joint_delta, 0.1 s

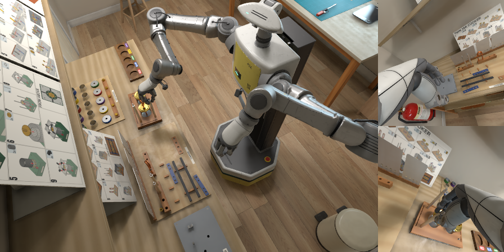R joints 79 60 -78 131 51 -89 104, 603 -154 1034, 0 0 -100, 97 -24 0, 5, tips 17 39 134, 27 60 135, 6 60 134, -11 44 65. L joints 47 114 -8 144 99 -82 75, 426 363 1254, 0 -1 -100, -96 -26 0, 35, tips 14 -25 134, 26 -77 136, 7 -77 135, -11 -43 71. Torso joints 725. Base. Camera 657 691 2061, -15 -50 -85, -91 41 -8

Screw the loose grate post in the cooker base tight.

R474563508500495688258512t499496500i500507500m501506501r500499505 L500507493503498510501499t499500500i500501500r500500500 T502 B500500500
